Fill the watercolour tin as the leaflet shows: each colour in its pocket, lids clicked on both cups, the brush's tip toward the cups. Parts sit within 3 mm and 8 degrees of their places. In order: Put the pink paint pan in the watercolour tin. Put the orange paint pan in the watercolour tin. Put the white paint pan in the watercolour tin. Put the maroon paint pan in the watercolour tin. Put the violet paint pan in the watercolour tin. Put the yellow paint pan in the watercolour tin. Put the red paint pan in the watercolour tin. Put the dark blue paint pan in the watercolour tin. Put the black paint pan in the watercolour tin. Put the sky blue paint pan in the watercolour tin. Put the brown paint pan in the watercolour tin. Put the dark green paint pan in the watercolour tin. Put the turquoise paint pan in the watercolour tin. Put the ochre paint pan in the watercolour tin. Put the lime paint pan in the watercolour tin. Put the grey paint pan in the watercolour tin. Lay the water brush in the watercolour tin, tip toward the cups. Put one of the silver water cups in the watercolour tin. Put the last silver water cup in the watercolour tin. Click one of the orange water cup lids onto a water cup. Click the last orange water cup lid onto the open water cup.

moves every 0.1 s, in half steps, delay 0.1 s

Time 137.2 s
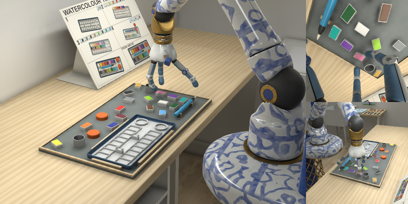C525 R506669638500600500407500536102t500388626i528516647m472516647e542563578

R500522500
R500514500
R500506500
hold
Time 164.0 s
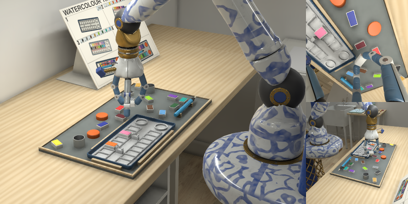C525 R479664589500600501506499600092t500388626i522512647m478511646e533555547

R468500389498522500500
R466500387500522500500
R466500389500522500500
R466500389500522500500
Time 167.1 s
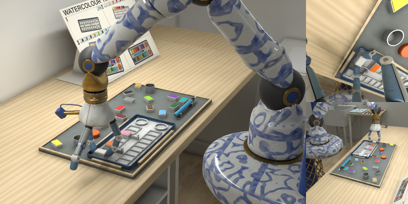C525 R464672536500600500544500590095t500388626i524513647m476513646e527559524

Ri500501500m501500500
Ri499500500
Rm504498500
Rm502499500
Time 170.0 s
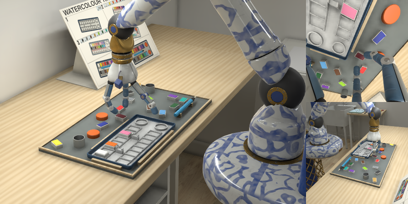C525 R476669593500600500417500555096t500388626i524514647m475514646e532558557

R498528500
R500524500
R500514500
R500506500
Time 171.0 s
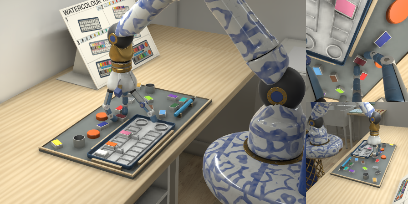C525 R476674593500600500417500555094t500388626i523513647m476513647e530560558

Rm505498499
Ri497499499m503499499
Ri496498499m505498498
Ri494498498m507498498
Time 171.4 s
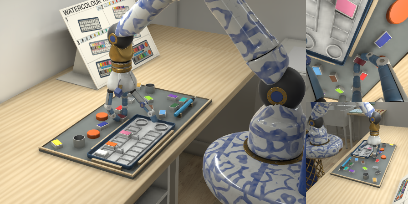C525 R476674593500600500416500555084t500388626i517509647m483509647e530560558

Ri493498498m508497497
Ri492498497m509498497
Ri491499496m509498496
Ri490499496m510499496
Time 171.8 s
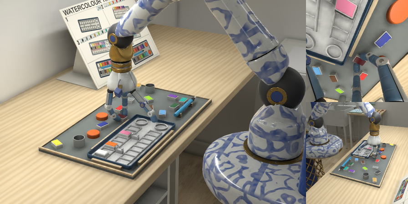C525 R476674593500600500416500555083t500388626i516508647m484508647e530560558

hold
R500494500
R500476500
R498456498500502500500
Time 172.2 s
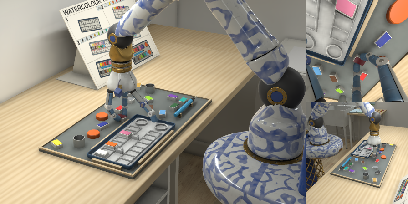C525 R476674593500600500416500555082t500388626i516508647m485508647e530560558

R484450487500510500500
R464458474500518500500
R440476458500528500500
R426490447500536500500
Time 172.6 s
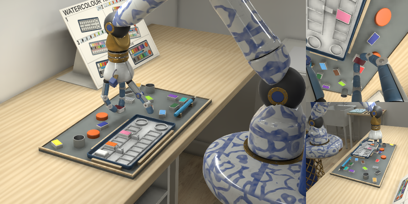C525 R472665590500600500420500560082t500388626i516508647m485508647e531558555

R418498442500540500500
R420500442500540502500
R430506448502536502500
R440510458502530502500
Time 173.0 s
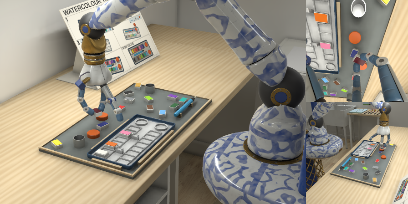C525 R456664579501600500439501580082t500388626i516508647m485508647e523563549

R454516470500522502500
R471520479500514502500
R486528490500508500500
R495534495
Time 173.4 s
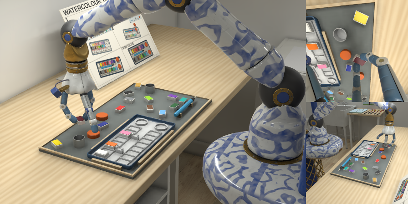C525 R447667571500600500454500589082t500388626i516508647m485508647e516569546

R498534500
R500524500
R502514500
hold
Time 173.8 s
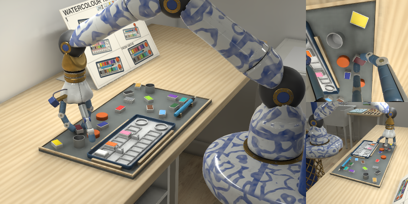C525 R446673571501600500455500590082t500388626i516508647m485508647e513572546

R500502500
hold
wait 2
Ri508505499m492505499
Ri507504499m493504499
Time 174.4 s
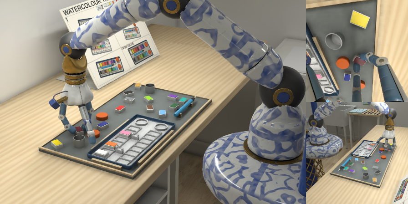C525 R446674571500600500455500589082t500388626i516508647m484508647e513572546

Ri507504498m492504498
Ri510506500m490506500
Ri507504501m493504501
Ri504503501
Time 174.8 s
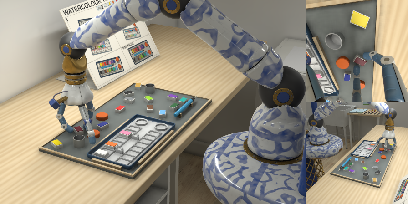C525 R446674571500600500455500589095t500388626i524513645m476513645e513572546

Ri501501501m499501501
hold
hold
R500476500
R500454500500496500500
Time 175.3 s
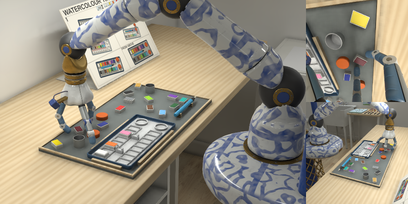C525 R446674571500600500455500589102t500388626i528516647m472516647e513572546

R502448502500482500500
R504458503500466500500
R503476505500446500500
R505490507500432500500
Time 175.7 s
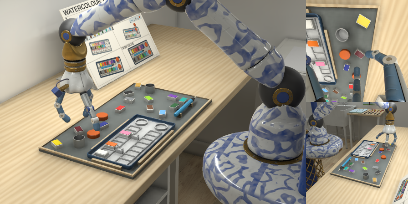C525 R446664571500600500441500580102t500388626i528516647m472516647e516569546

R503498507498424498500
R503500507498424498500
R503502507500422500500
R505500507500424500500
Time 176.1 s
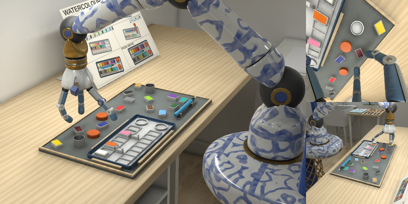C525 R447664573500600500405500531102t500388626i528516647m472516647e519568551

R505500507500424500500
R503500507500424498500
R503504505500432498500
R503508505500444500500
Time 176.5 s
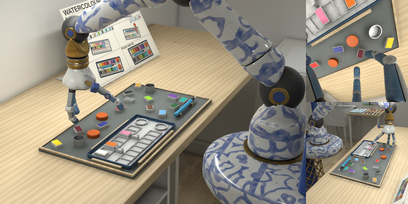C525 R448664574500600500401500484102t500388626i528516647m472516647e520567554

R504512503498458500500
R502512502500472500500
R500510502500486500500
hold
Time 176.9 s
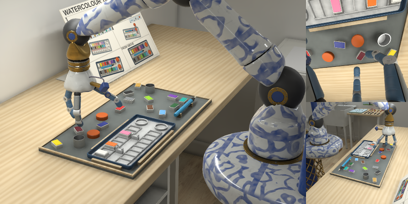C525 R448666574500600500409500458102t500388626i528516647m472516647e520568557

hold
R500498500500500500500
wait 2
R500510498
R498522498
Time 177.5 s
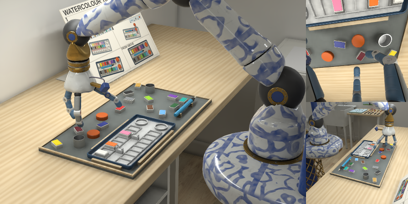C525 R448667575500600500410500457102t500388626i528516647m472516647e520568557

R498530500
R500530500
R500522500
R500514500
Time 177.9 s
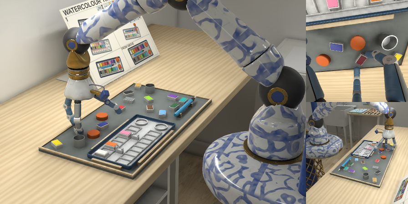C525 R448673574500600500410500457102t500388626i528516647m472516647e518571558

hold
hold
hold
Ri493496500m507496500
hold
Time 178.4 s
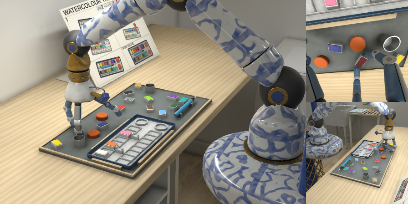C525 R448674574500600500410500457102t500388626i528516647m472516647e517571558

Ri494497500
Rm502499500
Ri497499500m503499500
Ri496499499m504499499
Ri494499498m506499499
Ri493499498m506499498
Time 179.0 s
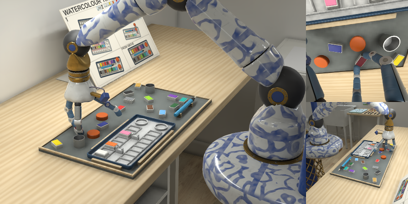C525 R448674574500600500410500457093t500388626i522512647m478512647e517571558

Ri493499497m507499498
Ri492499497m508499497
hold
hold
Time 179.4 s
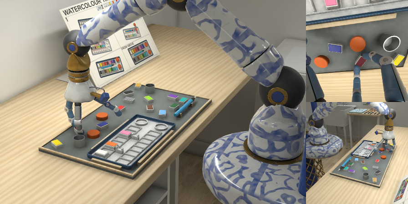C525 R448674574500600500410500457092t500388626i522512646m478512647e517571558

R500476500
R504454499500498500500
R526448490500486500500
R552458480500470500500
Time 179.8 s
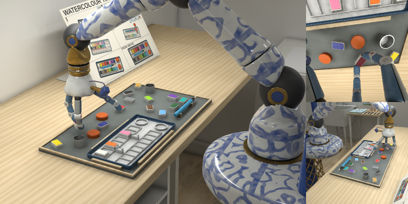C525 R448668574500600500410500455092t500388626i522512646m478512647e519569558

R580476471500450500500
R597492463500438498500
R597506463500440498500
R584514467498448498500
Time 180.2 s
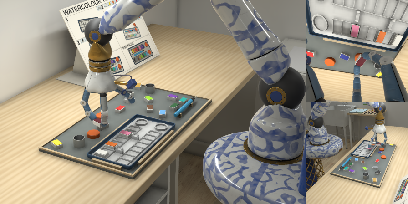C525 R465664568499600501432500426092t500388626i522512646m478512647e532558556

R563520476498462498500
R541522484498476498500
R519516493500488498500
R509508497
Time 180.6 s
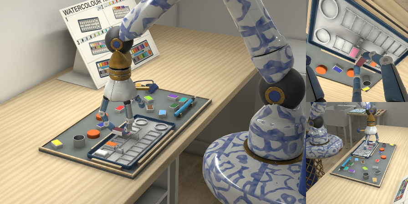C525 R477668563499600500452500412092t500388626i522512646m478512647e540553554

R502502498498498498500
hold
hold
hold
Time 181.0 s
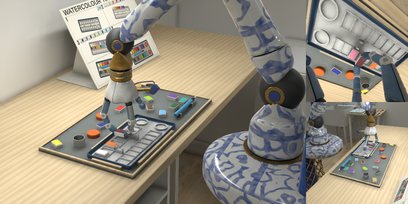C525 R478669563500600500453500411092t500388626i522512646m478512647e539553555

hold
R500500500
R500504500
R500510500
R500512500
R500510500
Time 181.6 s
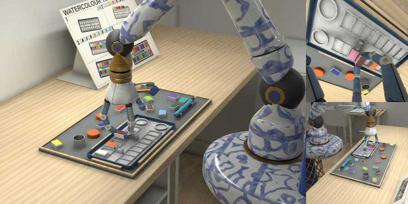C525 R478670563500600500453500412092t500388626i522512646m478512647e538554555

R502510500
hold
hold
R500500500
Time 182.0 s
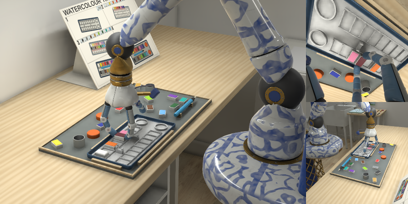C525 R478672563500600500453500412092t500388626i522512646m478512647e538554555

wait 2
Ri510506499m497502500
Ri509505499m496502500
Ri508505498m494503500
Ri506503500m497501500
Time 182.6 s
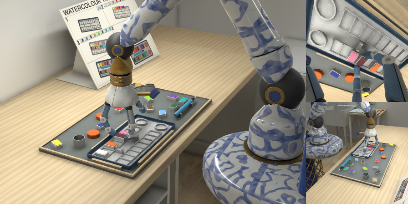C525 R478672563500600500453500412098t500388626i527516646m477513646e538554555

Ri501501501m501500500
Ri499500502
Ri498499501
hold
hold
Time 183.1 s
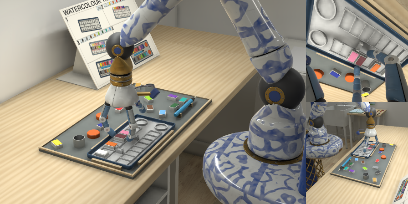C525 R478672563500600500453500412101t500388626i530517646m475514647e538554555

R500476500
R503456505
R515456523
R527472547
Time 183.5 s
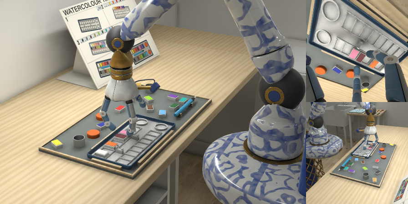C525 R479665565500600500453500412101t500388626i530517646m476514647e542552554

R540486576
R552496592500502500500
R556500601
R556500602500502500500
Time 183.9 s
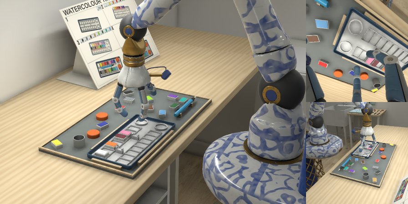C525 R488664583500600499453499412101t500388626i530517646m476514647e548550559

R556500604
R558500603502502498500
R558500603502504498500
R558498603
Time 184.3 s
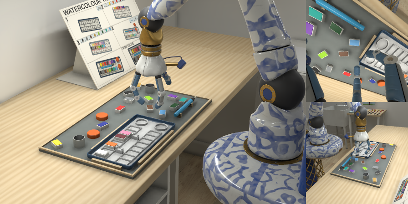C525 R500664604500600500451500413101t500388626i530517646m476514647e552551566

R556498602500502500500
R556500601
R552504592502502500500
R542508578
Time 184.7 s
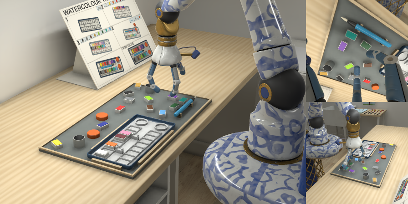C525 R510664623500600499451499413101t500388626i530517646m476514647e555553573

R531512556502502498500
R520514536
R509508518e495506507
R503502509e494502501
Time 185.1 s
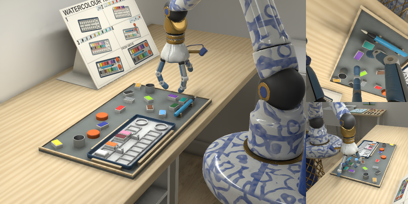C525 R516666634500600500450500414101t500388626i530517646m476514647e556557579

R500500502e496500499
R500500500500500500500
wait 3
Ri498499500m497502500
hold
hold
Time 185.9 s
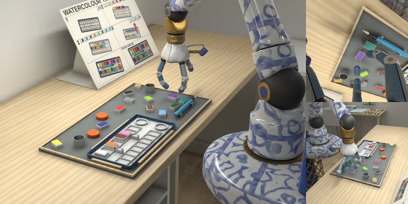C525 R516666634500600500450500414101t500388626i530517646m475514647e556557580

hold
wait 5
R498510502
R493520503500502500500
R493524503
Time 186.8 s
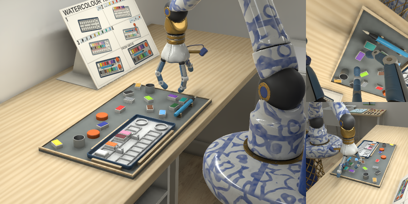C525 R516667634500600500450500414101t500388626i528516646m473516647e555557580

R498520502
R500514500
R500508500
R496502501
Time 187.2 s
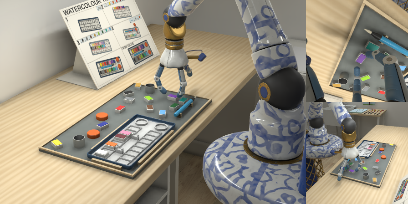C525 R515671635500600500449500414101t500388626i528516646m473516647e554560582

R491500505
R489500506
R491500507
hold
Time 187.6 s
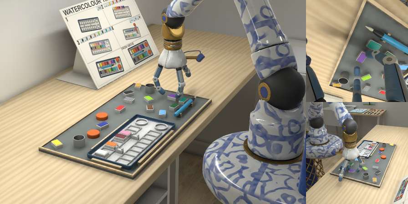C525 R513672636500600500449500414101t500388626i528516646m473516647e553561583

hold
R502500498
R505500497
R505498497
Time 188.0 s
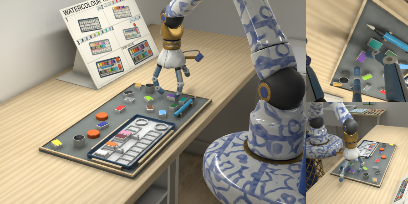C525 R513672636500600500449500414101t500388626i528516646m473516647e553561583

hold
hold
hold
R502500498
R505500497500502500500
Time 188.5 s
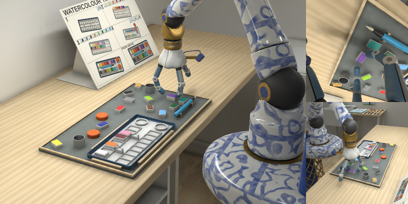C525 R514672635500600500449500414101t500388626i528516646m473516647e553560583

R507502497500504500500
R507504497
R504508499500502500500
R502508498500502500500
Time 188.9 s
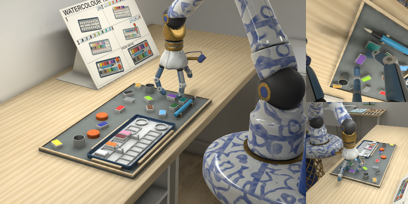C525 R515672635500600500447500415101t500388626i528516646m473516647e553560582

R502508498500502500500
hold
R500502500
hold
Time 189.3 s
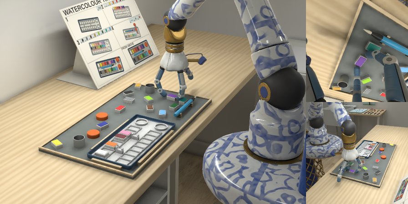C525 R515674634500600500446500416101t500388626i528516646m473516647e553560583

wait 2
Ri493496500m506496500
hold
Rm505497500
hold
Ri497498500m503499500
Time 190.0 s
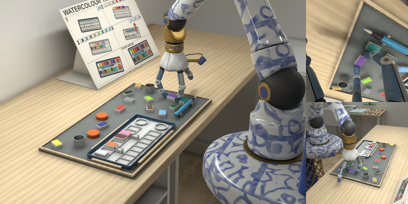C525 R515674634500600500446500416094t500388626i523513647m477513647e553560583

Ri496498499m504499499
Ri495497499m506498499
Ri494498499m507498498
Ri493498498
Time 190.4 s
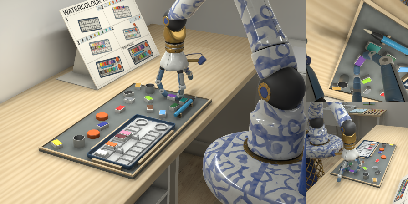C525 R515674634500600500446500416092t500388626i522512647m478512647e553560583

Ri492499498m507499497
hold
hold
R500476500
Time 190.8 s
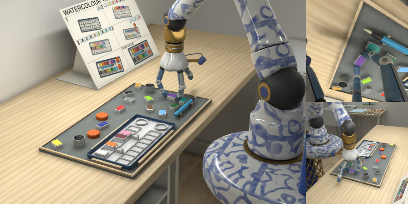C525 R515674634500600500446500416092t500388626i522512647m478512646e553560583

R499454496
R488448476
R474460451
R457478426500498500500
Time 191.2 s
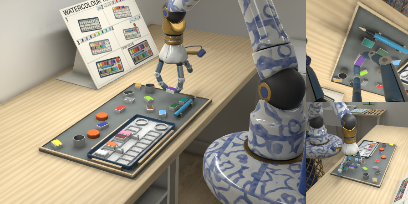C525 R514665631500600500446500416092t500388626i522512647m478512646e555557579

R448492408500496500500
R444498398
R444500396498496500500
R442500395
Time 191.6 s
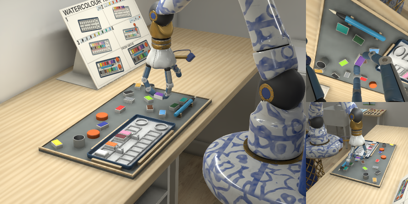C525 R503664612500600501448501415092t500388626i522512647m478512646e553552569

R442500397498496500500
R442500395
R444500398500496502500
R450506409
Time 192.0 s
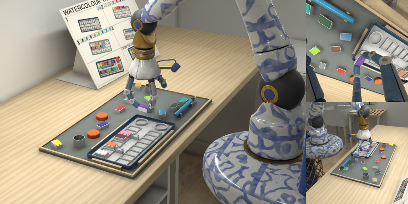C525 R491664590500600500450501413092t500388626i522512647m478512646e549551561

R458514422498498500500
R469522444498498500500
R480522464
R491516482
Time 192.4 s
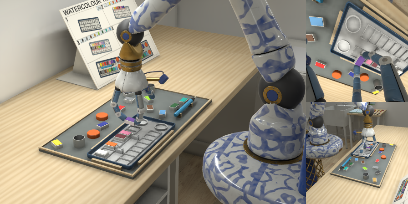C525 R483668575500600500451500413092t500388626i522512647m478512646e543552557

R495506493
hold
hold
hold
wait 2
